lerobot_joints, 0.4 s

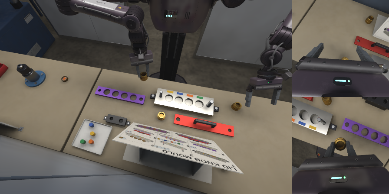R joints 103 53 -103 141 -75 -14 -25, 364 -138 136, 30 12 -95, 36 -93 0, 37. L joints 16 113 -43 129 -24 -25 -55, 453 433 137, 65 16 -74, 24 -97 0, 110. Torso joints 756. Base. Camera 825 -18 767, -45 -12 -88, -17 98 -4
{"right_j1.pos": 102.8, "right_j2.pos": 53.3, "right_j3.pos": -102.9, "right_j4.pos": 141.4, "right_j5.pos": -74.7, "right_j6.pos": -14.3, "right_j7.pos": -24.6, "right_grip.pos": 34, "left_j1.pos": 16.4, "left_j2.pos": 112.8, "left_j3.pos": -43.1, "left_j4.pos": 129.3, "left_j5.pos": -23.7, "left_j6.pos": -25.0, "left_j7.pos": -55.0, "left_grip.pos": 100, "t1.pos": 755.8, "forward.pos": 0.0, "left.pos": 0.0, "turn_left.pos": 0.0}

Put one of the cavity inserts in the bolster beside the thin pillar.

{"right_j1.pos": 102.0, "right_j2.pos": 39.0, "right_j3.pos": -100.4, "right_j4.pos": 129.7, "right_j5.pos": -69.7, "right_j6.pos": -10.8, "right_j7.pos": -37.4, "right_grip.pos": 25, "left_j1.pos": 16.4, "left_j2.pos": 112.9, "left_j3.pos": -43.2, "left_j4.pos": 129.3, "left_j5.pos": -23.5, "left_j6.pos": -25.0, "left_j7.pos": -55.1, "left_grip.pos": 100, "t1.pos": 755.4, "forward.pos": 0.0, "left.pos": 0.0, "turn_left.pos": 0.0}
